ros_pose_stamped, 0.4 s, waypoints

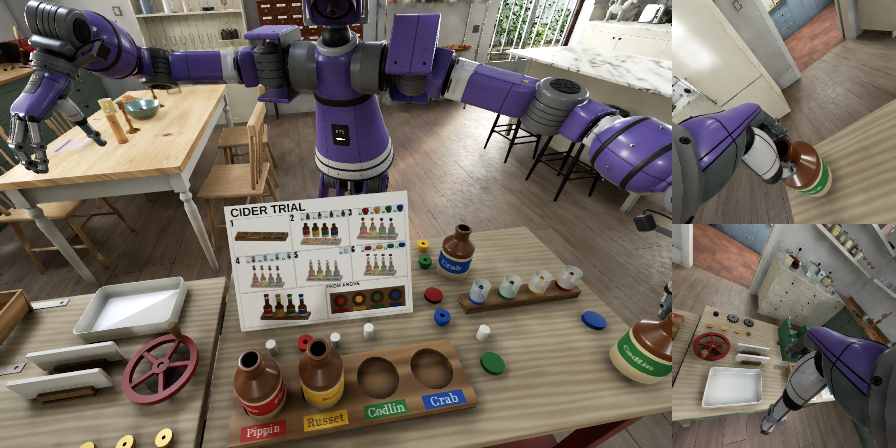R 516 -394 410, 0 0 -100, 100 -6 0, 96, tips 15 -12 123, 21 106 124, 4 106 125, -13 107 122. L 412 723 162, 0 0 -100, -89 -46 0, 28, tips 15 -26 124, 25 -70 126, 5 -68 125, -10 -41 59. Base. Camera 871 262 643, -74 -26 -62, -30 95 -4
right_pose: {position: {x: 0.5164, y: -0.3944, z: 0.4101}, orientation: {x: 0.727, y: 0.687, z: -0.002, w: 0.001}}
right_gripper: {position: 0.0960}
right_thumb: {thumb_x: 0.0150, thumb_y: -0.0120, thumb_z: 0.1231}
right_index: {index_x: 0.0211, index_y: 0.1057, index_z: 0.1242}
right_middle: {middle_x: 0.0040, middle_y: 0.1063, middle_z: 0.1253}
right_ring: {ring_x: -0.0125, ring_y: 0.1067, ring_z: 0.1216}
left_pose: {position: {x: 0.4118, y: 0.7227, z: 0.1618}, orientation: {x: 0.855, y: -0.519, z: -0.001, w: 0.001}}
left_gripper: {position: 0.0280}
left_thumb: {thumb_x: 0.0152, thumb_y: -0.0259, thumb_z: 0.1239}
left_index: {index_x: 0.0248, index_y: -0.0696, index_z: 0.1255}
left_middle: {middle_x: 0.0051, middle_y: -0.0684, middle_z: 0.1250}
left_ring: {ring_x: -0.0100, ring_y: -0.0412, ring_z: 0.0586}
base: {forward: 0.0000, left: 0.0000, turn_left: 0.000}

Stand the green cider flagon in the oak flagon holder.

right_pose: {position: {x: 0.5163, y: -0.3952, z: 0.4093}, orientation: {x: 0.727, y: 0.687, z: -0.001, w: 0.001}}
right_thumb: {thumb_x: 0.0149, thumb_y: -0.0120, thumb_z: 0.1231}
left_pose: {position: {x: 0.4478, y: 0.6533, z: 0.1743}, orientation: {x: 0.827, y: -0.563, z: -0.001, w: 0.001}}
left_gripper: {position: 0.0130}
left_thumb: {thumb_x: 0.0211, thumb_y: -0.0707, thumb_z: 0.1010}
left_index: {index_x: 0.0209, index_y: -0.0437, index_z: 0.1156}
left_middle: {middle_x: 0.0050, middle_y: -0.0456, middle_z: 0.1141}
left_ring: {ring_x: -0.0100, ring_y: -0.0416, ring_z: 0.0564}
